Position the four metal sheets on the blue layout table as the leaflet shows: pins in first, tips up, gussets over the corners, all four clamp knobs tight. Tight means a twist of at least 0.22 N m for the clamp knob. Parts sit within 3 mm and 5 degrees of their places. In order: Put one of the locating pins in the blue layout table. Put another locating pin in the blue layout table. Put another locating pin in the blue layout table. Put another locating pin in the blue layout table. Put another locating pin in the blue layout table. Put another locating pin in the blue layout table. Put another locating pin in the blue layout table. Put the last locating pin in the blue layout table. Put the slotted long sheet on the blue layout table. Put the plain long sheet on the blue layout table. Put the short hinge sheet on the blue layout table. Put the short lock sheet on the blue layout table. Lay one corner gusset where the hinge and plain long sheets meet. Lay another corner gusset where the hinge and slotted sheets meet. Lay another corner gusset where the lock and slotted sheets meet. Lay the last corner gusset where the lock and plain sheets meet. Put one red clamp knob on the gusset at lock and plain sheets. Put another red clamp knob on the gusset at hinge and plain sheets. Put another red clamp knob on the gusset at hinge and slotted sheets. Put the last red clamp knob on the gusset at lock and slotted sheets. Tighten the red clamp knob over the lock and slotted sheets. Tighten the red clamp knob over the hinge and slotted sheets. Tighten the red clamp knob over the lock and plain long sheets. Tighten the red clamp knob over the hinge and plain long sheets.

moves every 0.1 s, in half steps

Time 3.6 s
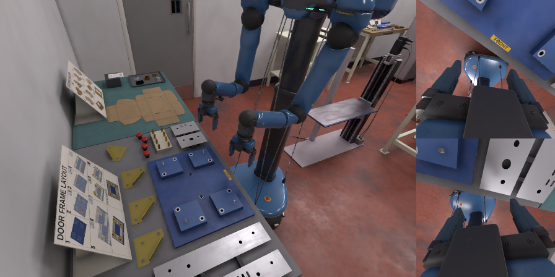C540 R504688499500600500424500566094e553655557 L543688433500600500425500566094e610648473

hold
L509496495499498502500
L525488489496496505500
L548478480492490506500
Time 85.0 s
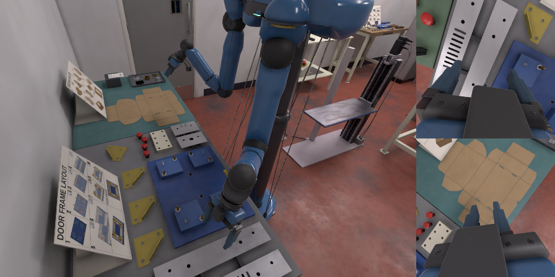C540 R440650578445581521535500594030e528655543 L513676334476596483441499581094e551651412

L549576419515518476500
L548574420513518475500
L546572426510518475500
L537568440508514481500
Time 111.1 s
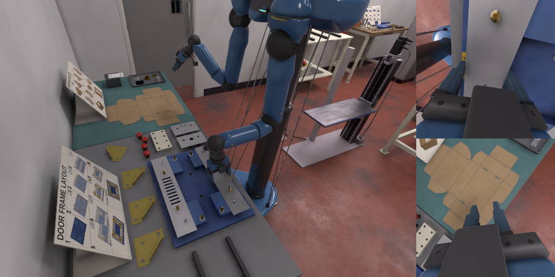C540 R450650599445581521535500594030e537655564 L520711424514599506410516459079e579654464

hold
hold
hold
R507510485498496496530 L503502503
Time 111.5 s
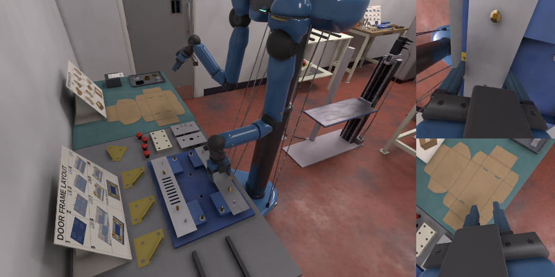C540 R450650599445581520535500594030e537655564 L520711424514599506410515459079e579654464

R518522468498490493500 L505504504501500498515
R532538449496482489500
R543552429494476482500 L505502504
R552562416495472478500 L503500503
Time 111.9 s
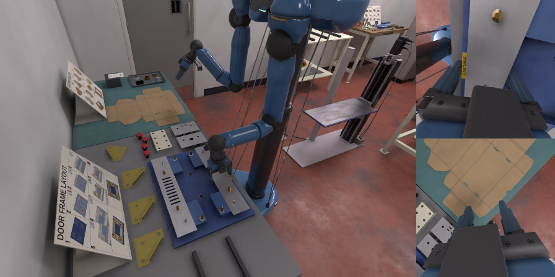C540 R458660585452587510520499598060e546655560 L521711425514599506410515459094e579654465

R557566410496470476500
R561568408496468476500 L500498500
R561568408496468476500 L500494500
R560570409499468476500 L500478500
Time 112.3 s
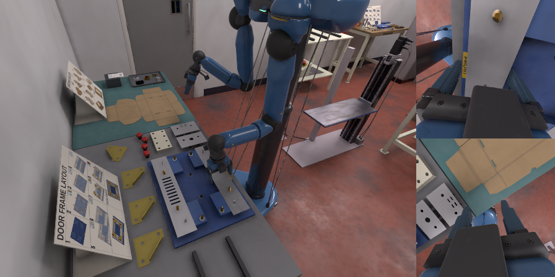C540 R471675565468595500496499600060e561653560 L521710425514599507410516459094e579654465

R560570409500468474500 L499462502500502500466
R560568409502468476500 L492450509499514502500
R559568411504468477500 L485446518499528502500
R555568418504470477500 L474460531499548502500
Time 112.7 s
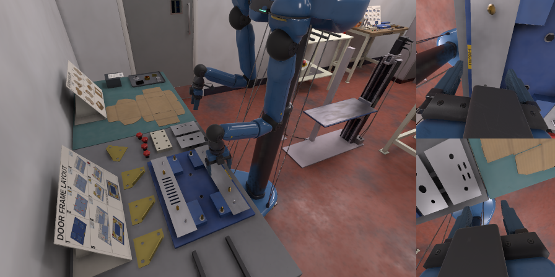C540 R485690545486599497472499596060e567651569 L518699428514599503405514474080e579654464

R548566430504474480500 L463480542500568503500
R535562449502482486500 L456494549502580501500
R522558464501488490500 L452500554502586501500
R511552481 L451502556502588501500
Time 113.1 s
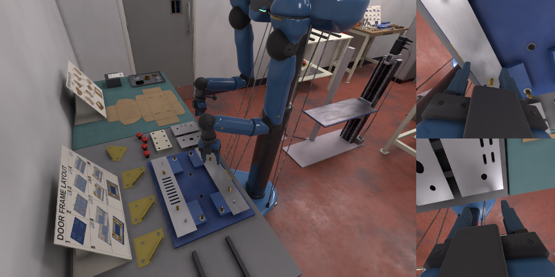C540 R492704535497600499460500592060e564651574 L508698439512599495407513535060e578655460

R504540493498498499500 L450500557503588503500
R503522497500498500500 L449500559505588504500
L449502559503590503500
L449502559503590503500
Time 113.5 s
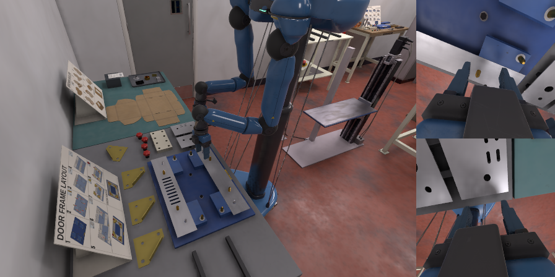C540 R492708535497600499459500591060e564651574 L497698452505599490451511586060e573655458

L450502560506588502500
L449500559506588502500
L450500560504588501500
L452502561504588501500
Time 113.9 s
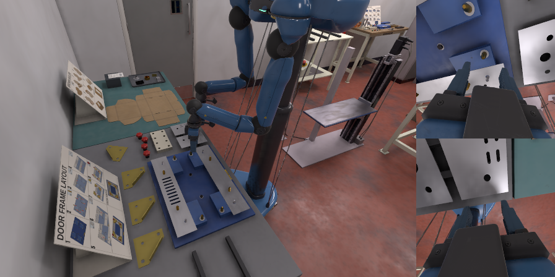C540 R492708535497600499459500591060e564651574 L486698465498600492516508598060e565655458

L450502560504590501500
L450500560504590501500
L452498561506588499500
L454500561504588498500
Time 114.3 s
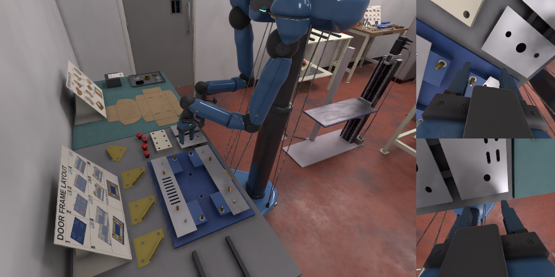C540 R492708535497600499459500591060e564651574 L475699479495600498575505566060e555654461

L453500560504588498500
L453500560504588498500
L454500561503590500500
L454500561501590498500
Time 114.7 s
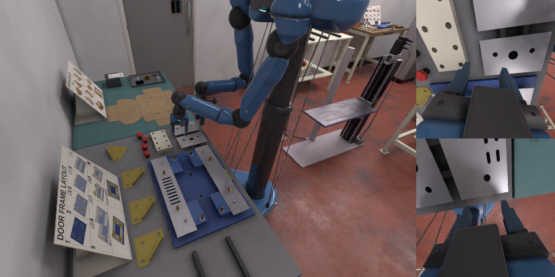C540 R492708535497600499459500591060e564651574 L464699492497600502600503502060e543651466

L453500560501588498500
L454498558501588498500
L454498558501588498500
L455502557500586497500
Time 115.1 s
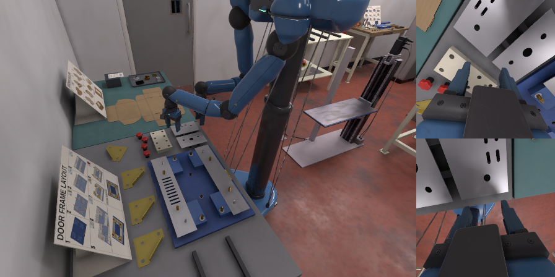C540 R492708535497600499459500591060e564651574 L454699505502600503579501439060e529645473

L460506555500582497500
L466520544501568498500
L475534534500550500500
R500500500 L486540517500528500500
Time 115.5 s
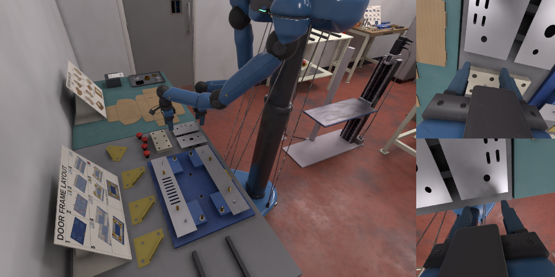C540 R492708535497600499459500591060e564651574 L447705515505600501543499410060e517636481

L495538506502510501500
L500524500
hold
hold
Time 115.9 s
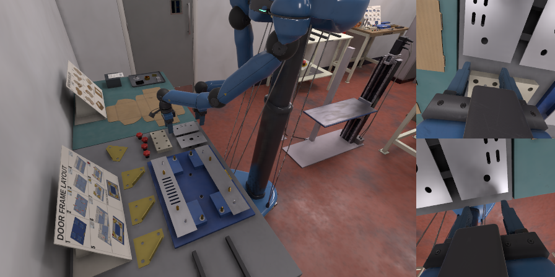C540 R492708535497600499459500591060e564651574 L447709515504600502541500409060e515634482

hold
R500512500 L500510500499502502500
R497524500 L500520500
R497528500498500499500 L500524500
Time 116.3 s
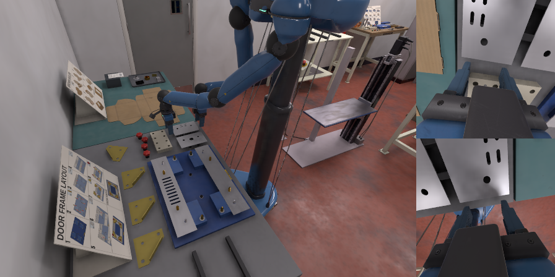C540 R491712535497600499459500591060e563652574 L447712515504600501541500409060e515634482

R498528499 L500522500500500503500
R495516496 L506514502
R491504495 L510504503
R490500497 L510500503
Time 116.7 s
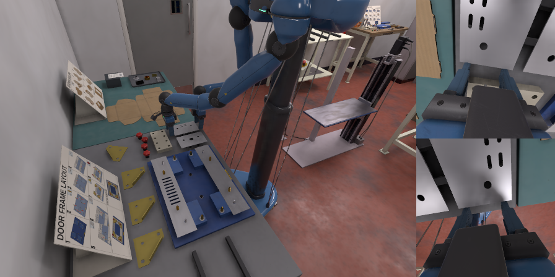C540 R490715534498600498459501591060e562652573 L448715515502600501541500409060e516634482

R490498497 L510500503
R488498495 L512502505
R487494494 L513500506
R487478494 L515484504
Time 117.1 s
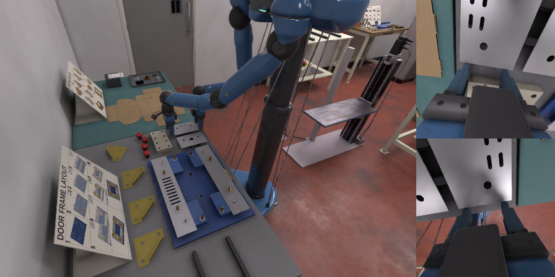C540 R490715534499600499459501591060e561652573 L448714515501600501541500409060e517635482

R485458493 L516464503501500496500
R486440491498492506500 L521450494501494496500
R486432488498484506500 L527442481502484494500
R484444484498468506500 L537454455502468494500
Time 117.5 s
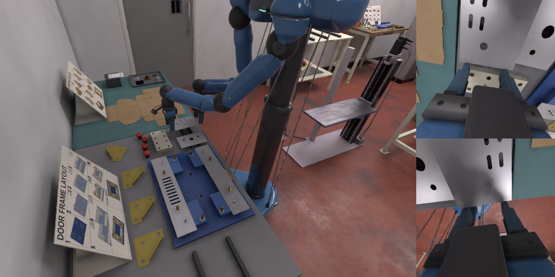C540 R490703534499600500451500587060e561652572 L449702511500600501549501413060e522639479

R480462481496454505500 L547472437502454494500
R476480475496446505500 L554490428502448494500
R473490470495444506500 L558498431504446495500
R471494466493444505500 L559502435504444495500
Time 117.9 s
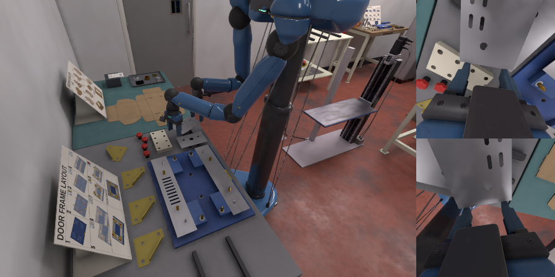C540 R488700531500600499420501560060e557653571 L459699494500600501580501440060e533647470

R470492462493444505500 L561502439505444497500
R471494457493444505500 L564500444505444497500
R470494452495444503500 L563500449505444497500
R469494446495444503500 L564500454505444497500
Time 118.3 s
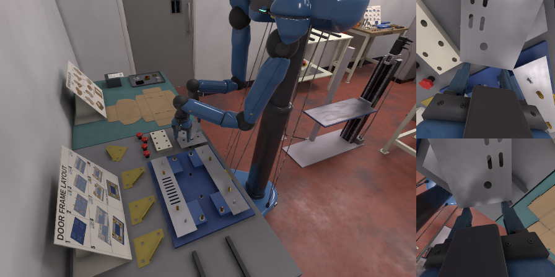C540 R482700524501600499402501522061e550655567 L472700479499600501598501478060e548653462

R468494442493444502500 L562500460507444498500
R470494436493444502500 L561498465506444499500
R473494433493444502500 L557498469506444499500
R475494427492444501500 L556498474507444501500
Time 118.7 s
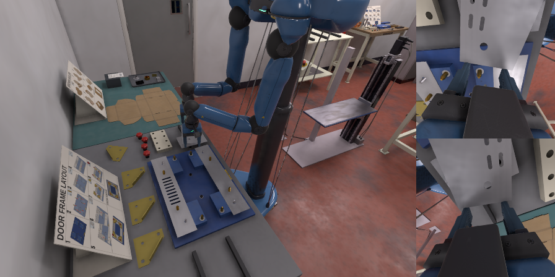C540 R476700514501600500402501479061e540655561 L486700468499600501598500521060e562655458

R477496424493444499500 L553496477506444502500
R481496419493444499500 L549496481506444502500
R485496415493444499500 L547496484506444502500
R488498412494444498500 L541496488505444504500
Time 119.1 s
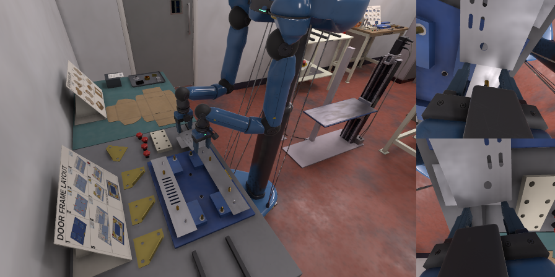C540 R471700499501600500420501440061e530654552 L499700461499600500580500560060e576655457

R492498410494444498500 L536496491506444505500
R499496408493444496500 L532496493506446505500
R503496406494444495500 L529494493503446505500
R508498406495444496500 L524494496503444505500
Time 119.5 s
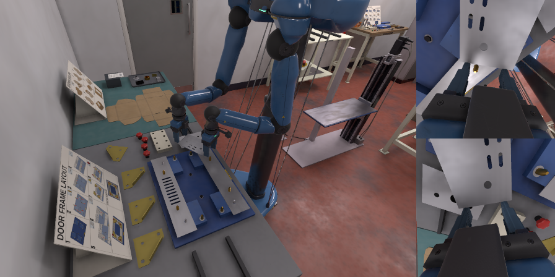C540 R468699480502600500452501412061e521650541 L509700458499600500548501588060e587653457

R512500404495444496500 L518496497505444507500
R518500403497444495500 L514494496504444508500
R524500405497444495500 L511494496502444507500
R528500407498444496500 L504494495502444507500
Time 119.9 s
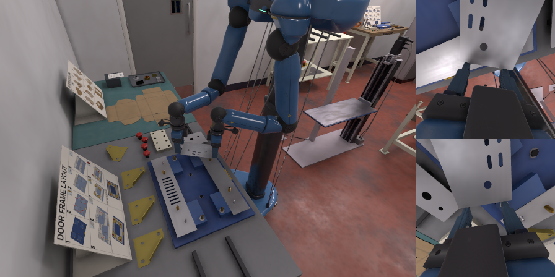C540 R469699460502600500493500400060e515644527 L515700456499600500507500600060e595651458

R532500412498446496500 L498494496502446507500
R532502428499454494500 L494494495501456506500
R531502447499466494500 L489494494499466507500
R525502474499480494500 L487494497499480507500
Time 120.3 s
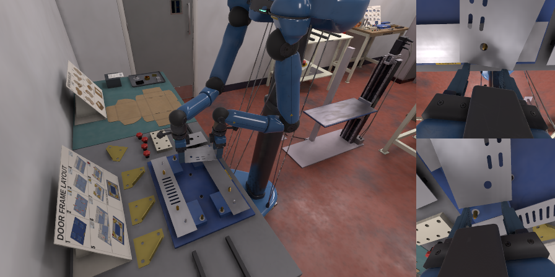C540 R472699445501600500523500403060e512636514 L517700456499600499476500597060e597650458

R519504495
hold
hold
B501503501
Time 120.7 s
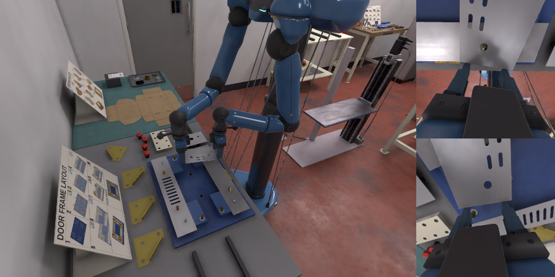C540 R472699445501600500525499403060e512635513 L517700456499600499475501597060e597650458

B504511505
L484496494 B507524510
B511536515
B514546519
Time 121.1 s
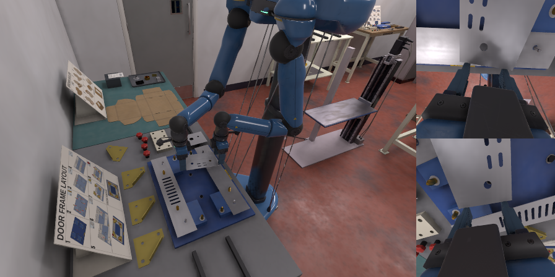C540 R474698429501600499528499404060e512635501 L519700442499600499472501596060e598650449

B516553523
B517557525
B518558525
B517556524
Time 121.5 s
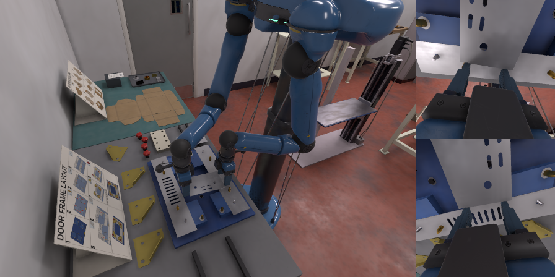C540 R480699394501600500535500406060e512635471 L524701410499600499465500594060e602650425

B516551522
B514544519
R515502510 B511535515
B507524511
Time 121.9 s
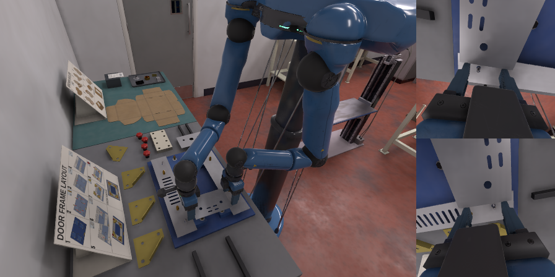C540 R486699369501600501540500408060e514635446 L529701388499600500460500592060e607650406

B504512505
hold
hold
hold
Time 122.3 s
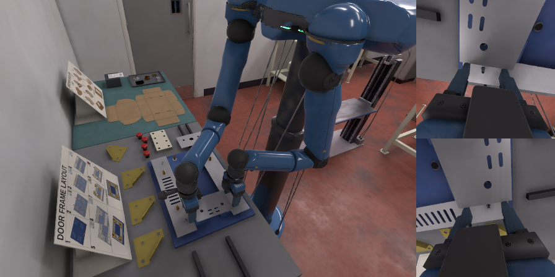C540 R487699369501600500541499409060e515635442 L529700387499600499459501591060e608650403

hold
hold
hold
hold
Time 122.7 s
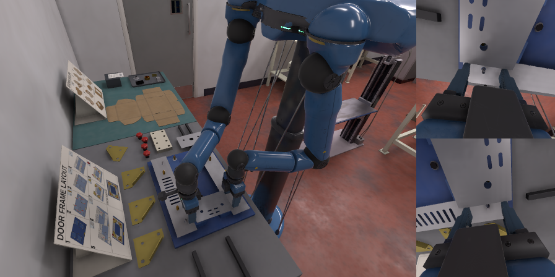C540 R487699367501600500541500409060e515635443 L530701386499600499459500591060e608650403

hold
R516506506 L485496493
R518512500 L487502487
R520518498 L489508485
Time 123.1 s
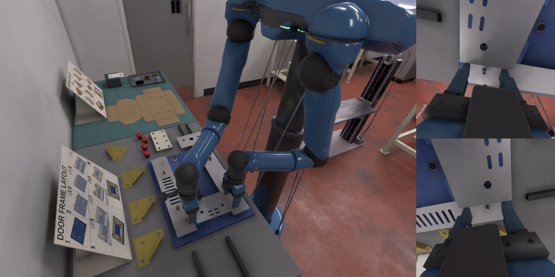C540 R487700367501600500541499409060e515634442 L530702386500600499459501591060e608650404

R520520501 L489510488
R517514504 L486506491
hold
hold
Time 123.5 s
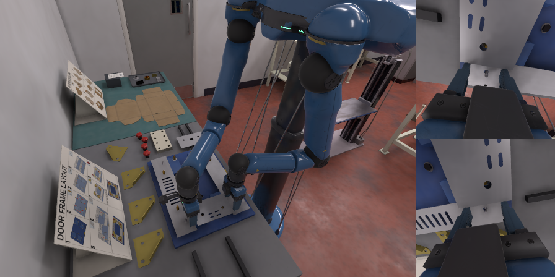C540 R488702366501600500541500409060e515634441 L530704385499600499459500591060e608650404

hold
hold
hold
hold
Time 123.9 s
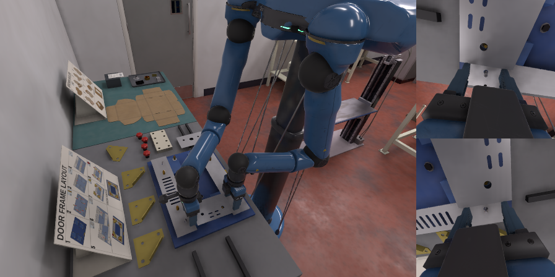C540 R488702366501600500541499409060e515634441 L530703385499600499459501591060e608650404

R514508509 L483492496
R512510510 L482488500
R512512510502498494500 L482492500
R514514509 L481500497
